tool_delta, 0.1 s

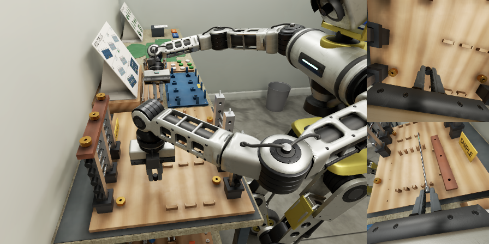R -107 492 883, 9 71 -70, -99 0 -12, 12. L -82 501 460, -1 100 5, 99 0 12, 14. Base. Camera 1419, 0 57 82, 100 1 0

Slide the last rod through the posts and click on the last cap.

R523461474500500500488 L488519475500517500486
